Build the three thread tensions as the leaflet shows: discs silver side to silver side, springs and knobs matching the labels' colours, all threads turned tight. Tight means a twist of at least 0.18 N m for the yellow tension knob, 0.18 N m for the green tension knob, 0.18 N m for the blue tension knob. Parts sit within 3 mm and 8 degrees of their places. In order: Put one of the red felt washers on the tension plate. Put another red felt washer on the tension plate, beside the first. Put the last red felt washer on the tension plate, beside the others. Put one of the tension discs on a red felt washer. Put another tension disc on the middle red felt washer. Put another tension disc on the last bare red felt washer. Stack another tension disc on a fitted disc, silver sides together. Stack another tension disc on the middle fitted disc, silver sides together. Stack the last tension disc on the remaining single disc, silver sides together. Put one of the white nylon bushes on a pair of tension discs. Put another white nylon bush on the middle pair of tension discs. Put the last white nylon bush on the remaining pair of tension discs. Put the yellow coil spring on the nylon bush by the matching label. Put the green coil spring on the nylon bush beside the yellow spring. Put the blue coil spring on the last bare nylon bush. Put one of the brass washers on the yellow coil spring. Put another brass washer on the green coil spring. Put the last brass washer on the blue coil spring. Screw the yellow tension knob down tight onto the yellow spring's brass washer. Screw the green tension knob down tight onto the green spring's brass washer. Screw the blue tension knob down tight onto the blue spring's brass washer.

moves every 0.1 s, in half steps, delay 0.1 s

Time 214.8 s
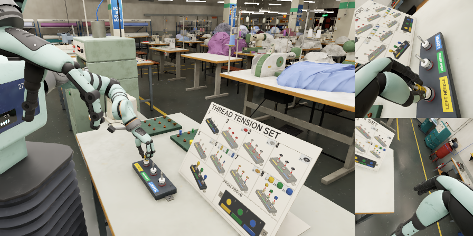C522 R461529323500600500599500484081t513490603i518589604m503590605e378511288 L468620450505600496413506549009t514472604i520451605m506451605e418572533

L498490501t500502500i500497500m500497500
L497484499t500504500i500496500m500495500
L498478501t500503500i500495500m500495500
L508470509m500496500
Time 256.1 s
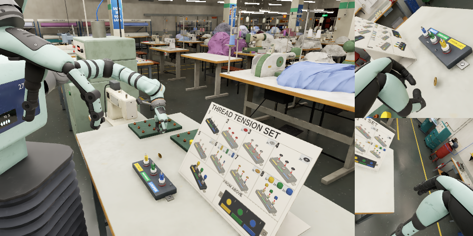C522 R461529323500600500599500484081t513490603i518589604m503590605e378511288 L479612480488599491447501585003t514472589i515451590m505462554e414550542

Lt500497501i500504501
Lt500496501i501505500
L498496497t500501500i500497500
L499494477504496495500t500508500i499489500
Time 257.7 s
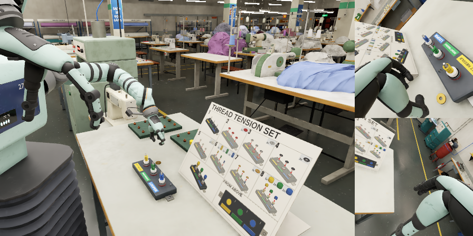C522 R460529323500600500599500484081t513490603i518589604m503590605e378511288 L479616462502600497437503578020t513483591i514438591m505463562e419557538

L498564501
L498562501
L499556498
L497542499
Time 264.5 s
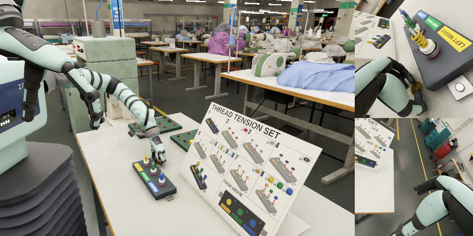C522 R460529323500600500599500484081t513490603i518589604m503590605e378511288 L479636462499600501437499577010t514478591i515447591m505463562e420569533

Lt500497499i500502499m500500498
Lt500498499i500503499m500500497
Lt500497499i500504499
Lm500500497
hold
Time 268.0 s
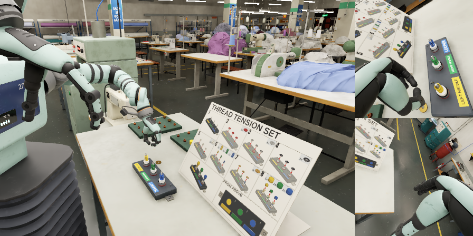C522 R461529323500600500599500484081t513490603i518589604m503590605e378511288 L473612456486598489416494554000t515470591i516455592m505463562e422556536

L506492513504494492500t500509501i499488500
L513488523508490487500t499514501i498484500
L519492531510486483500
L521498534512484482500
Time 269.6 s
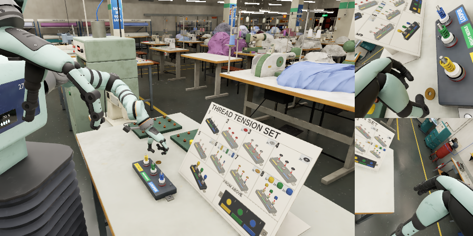C522 R461529323500600500599500484081t513490603i518589604m503590605e378511288 L479629463502600499410503543019t514483591i514439592m505463562e418568535

L497540499
L497528499
L498512501
hold
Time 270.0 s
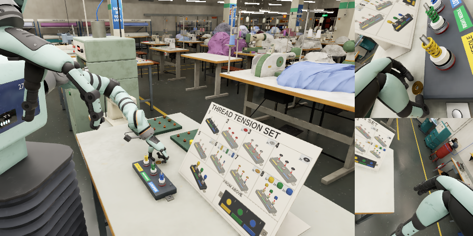C522 R461529323500600500599500484081t513490603i518589604m503590605e378511288 L479636463503600499410503543019t514483591i514439592m505463562e417572534

hold
L497498499
L498500501
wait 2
L500500500501500502500
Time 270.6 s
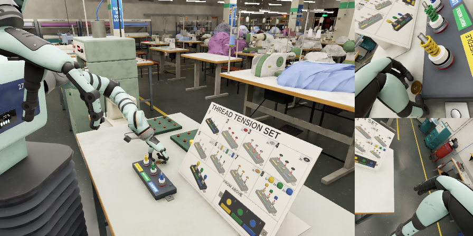C522 R460529323500600500599500484081t513490603i518589604m503590605e378511288 L479636463503600499410503543019t514483590i514439592m505463562e417573533

hold
hold
Lt500497500i500503500
Lt500495500i500505500
hold
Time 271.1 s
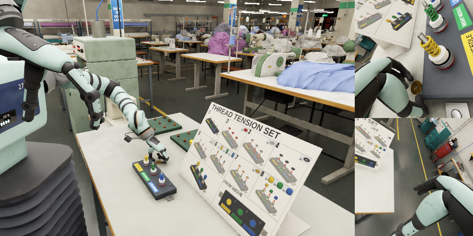C522 R460529323500600500599500484081t513490603i518589604m503590605e378511288 L479636463502600499410502543016t514481590i514441591m505463562e417573533

Li501505500
Li501504500
Lt501498500i501504500
Lt501497500i500500501
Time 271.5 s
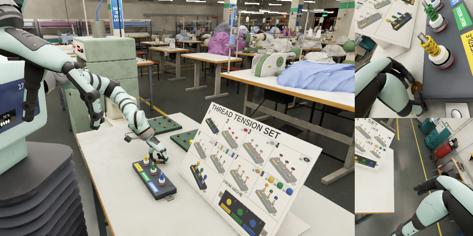C522 R460529323500600500599500484081t513490603i518589604m503590605e378511288 L479636463502600499410502543011t514478590i515446591m505463562e417573533

Lt501500500i500501500
Lt500498499i500503499m500500497
hold
Lt500497499i500505499
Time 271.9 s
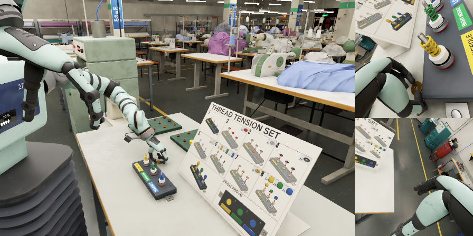C522 R460529323500600500599500484081t513490603i518589604m503590605e378511288 L479636463502600499410502543010t514477590i515446591m505463560e417573533

Lm500500497
hold
L498500501m500500497
hold
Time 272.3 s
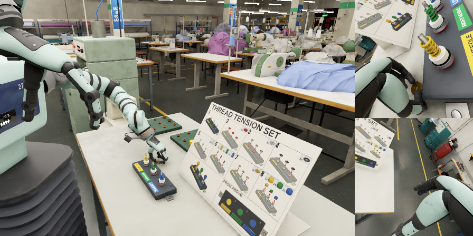C522 R460529323500600500599500484081t513490603i518589604m503590605e378511288 L479636463502600499410502543010t514477590i515446592m505463557e417573533

L498498501m500500498
L498494501t500498499i501504498
L498490501t500499499
L498490501t499499499
Li500503499m500500501
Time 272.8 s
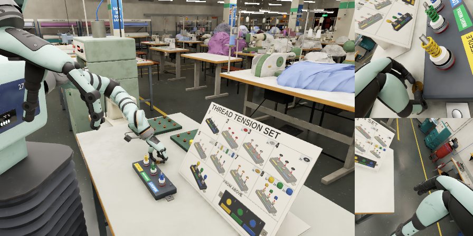C522 R461529323500600500599500484081t513490603i518589604m503590605e378511288 L479635463502600499410502543009t515477590i515446592m505463555e417572534

hold
Lt499500500m500500502
hold
hold
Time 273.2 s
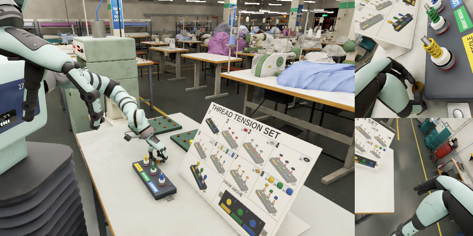C522 R460529323500600500599500484081t513490603i518589604m503590605e378511288 L479635463502600499410502543010t514477590i515447592m505463557e417572534

hold
hold
Lt500499499
Lm500500501
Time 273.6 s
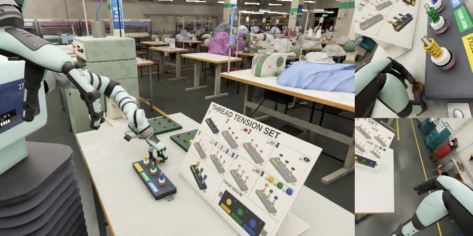C522 R461529323500600500599500484081t513490603i518589604m503590605e378511288 L479635463502600499410502543010t514478591i515447592m505463557e417572534

hold
hold
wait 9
L497490499
L497482499
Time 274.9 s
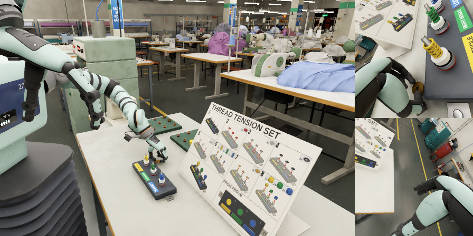C522 R461529323500600500599500484081t513490603i518589604m503590605e378511288 L479635463502600499410502543010t514478591i515447592m505463558e417571534

L500472500
L500464500
L498460501499500503500
L498460501
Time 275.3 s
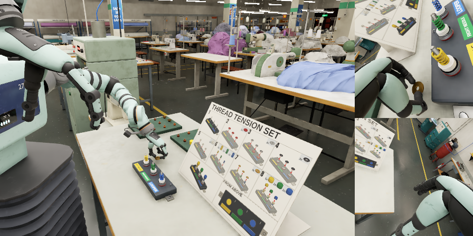C522 R461529323500600500599500484081t513490603i518589604m503590605e378511288 L479628463502600499410502543010t514478591i515447592m505463558e419567535

L498460501498500501500
L497460499498500501500
L497460499499500503500
L495462496498500504500
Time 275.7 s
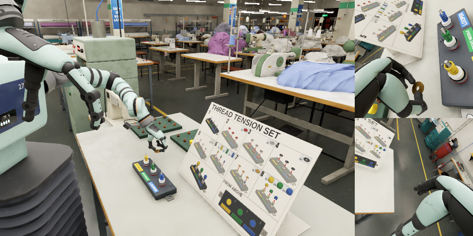C522 R461529323500600500599500484081t513490603i518589604m503590605e378511288 L479620463500600498410501543010t514478590i515447592m505463558e420562536

L490468490
L483474482498500501500
L480480478
L477486474499500503500
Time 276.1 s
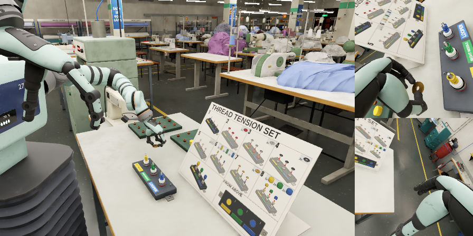C522 R461529323500600500599500484081t513490603i518589604m503590605e378511288 L476614460499600497410500543010t514478590i515447592m505463558e421560536

L476494473498500504500
L475498471
L474500472
L476502475
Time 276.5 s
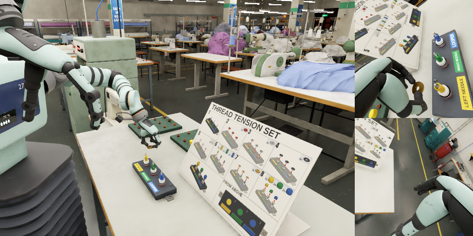C522 R461529323500600500599500484081t513490603i518589604m503590605e378511288 L471613454497600496410499543010t514478590i515447592m505463558e423563534

L483506482
L490508490498500501500
hold
hold
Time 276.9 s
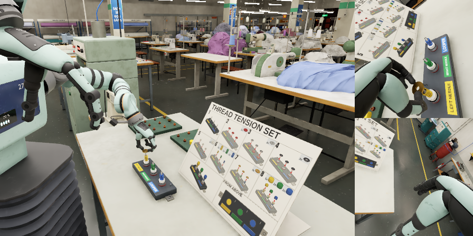C522 R460529323500600500599500484081t513490603i518589604m503590605e378511288 L469615450497600496409499542010t514478590i515447592m505463558e423566532

hold
L498504501495500496500
L498508504492500491500
L498510504493500493500
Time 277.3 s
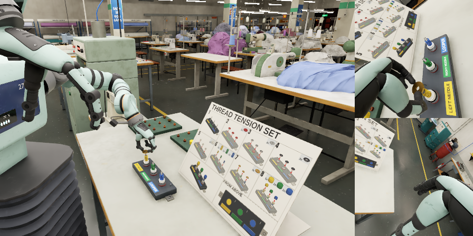C522 R461529323500600500599500484081t513490603i518589604m503590605e378511288 L469616450498600493409501542010t514477590i515447592m505463558e421567533

L498510501
hold
hold
hold
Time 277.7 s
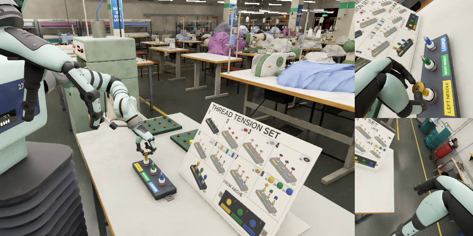C522 R460529323500600500599500484081t513490603i518589604m503590605e378511288 L469618450500600491410504542010t514477590i515447592m505463558e420568534

hold
L498502501492500503500
L499506503487500506500
L499504503491500504500
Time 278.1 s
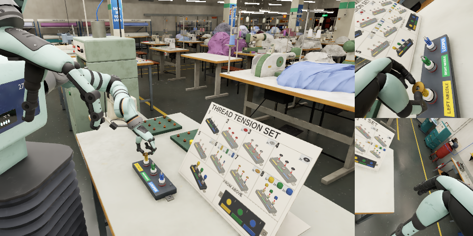C522 R461529323500600500599500484081t513490603i518589604m503590605e378511288 L469619450499599487409504542010t514477590i515447592m505463558e419568534

hold
hold
hold
L498498501500502500500i500501500
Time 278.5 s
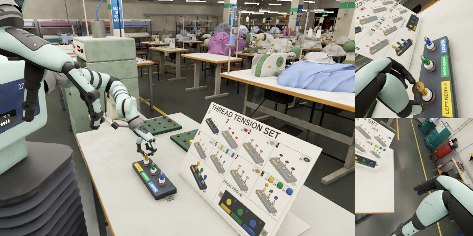C522 R461529323500600500599500484081t513490603i518589604m503590605e378511288 L469619450498599485409504542010t514477590i515447592m505463558e418568535

Lt501500500i500501500
L497496499500502500500t500501500i500499500
L497496499500504500500t500502500i500498500
L498494501t499503500i499496500
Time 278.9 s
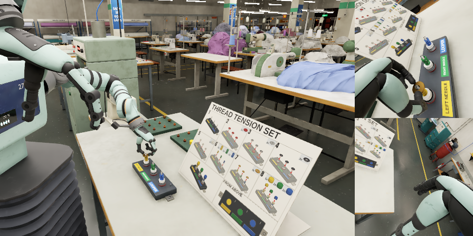C522 R461529323500600500599500484081t513490603i518589604m503590605e378511288 L469619450497599485410504544010t514478590i515447592m505463558e419567535

L498490501t499506501i499492500m500500502
L497482499t499504500m500500503
L499474503t500502500m500500503
L506468520m500500502
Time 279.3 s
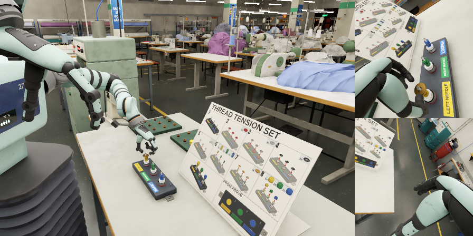C522 R461529323500600500599500484081t513490603i518589604m503590605e378511288 L469617450497599485411504545019t513483591i514439592m505463560e419565536

L514466541500496500500
L518474558501482502500m500500501
L520486569501470502500
L520492571503464501500
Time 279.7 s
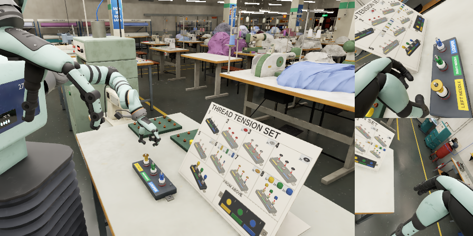C522 R460529323500600500599500484081t513490603i518589604m503590605e378511288 L472611460498599485407503536019t514483591i514438592m505463562e415556541

L518494572504462502500e481466515
L515496572504462502500
L515496572504462502500
L513498571504462502500
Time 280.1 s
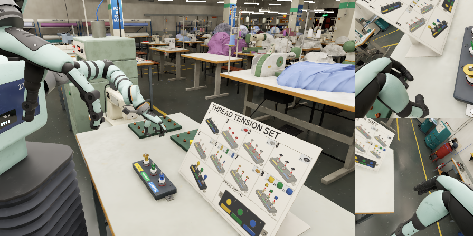C522 R461529323500600500599500484081t513490603i518589604m503590605e378511288 L477611476500599487400501508019t514483591i514438592m505463562e410548544

L513498571504462502500
L511498573506462501500
L508496572506462501500
L508496572504462502500
